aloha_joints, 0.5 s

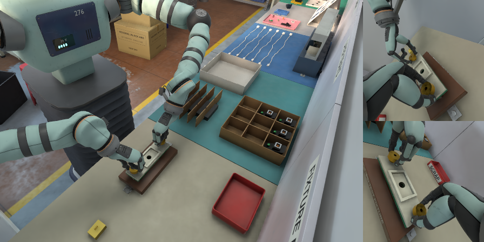R joints 55 53 -65 111 59 -64 61, 476 -112 70, -1 0 -100, 84 54 -1, 14, tips 13 20 105, 13 58 106, 5 36 62. L joints 75 44 -85 95 102 -43 -10, 458 27 69, 0 1 -100, -15 99 1, 15, tips 13 -20 105, 13 -59 106, 5 -36 62. Torso joints 275. Base. Camera 817 -309 657, -45 55 -71, 75 66 3
[1.306, 0.768, -1.478, 1.657, 1.780, -0.744, -0.178, 0.18, 0.013, -0.020, 0.105, 0.013, -0.059, 0.106, 0.005, -0.036, 0.062, 0.960, 0.918, -1.142, 1.932, 1.034, -1.117, 1.065, 0.18, 0.013, 0.020, 0.105, 0.013, 0.058, 0.106, 0.005, 0.036, 0.062, 0.275, 0.000, 0.000, 0.000]

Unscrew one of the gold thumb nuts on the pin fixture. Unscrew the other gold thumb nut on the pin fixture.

[1.346, 0.786, -1.543, 1.713, 1.601, -0.660, 0.070, 0.00, 0.014, -0.036, 0.100, 0.015, -0.041, 0.101, 0.005, -0.036, 0.059, 0.983, 0.937, -1.161, 1.905, 1.107, -1.028, 0.875, 0.00, 0.014, 0.037, 0.100, 0.015, 0.040, 0.100, 0.005, 0.036, 0.059, 0.275, 0.000, 0.000, 0.000]
